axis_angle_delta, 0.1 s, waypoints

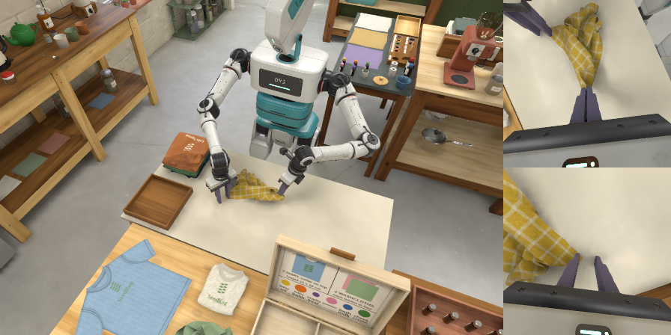R 588 -81 813, 0 1 -100, 86 -50 0, 36. L 507 165 901, 6 -26 -96, -96 24 -12, 2. Base. Camera 1292 377 2018, -59 -26 -76, -41 91 0

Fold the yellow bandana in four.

right position: -0.1 -0.3 -0.1; rotation: 0.00 0.02 -1.00 7.0
left position: 2.7 1.0 -0.7; rotation: -0.32 0.41 0.86 9.5; gripper: 0.3
base: 0.0 0.0 0.0
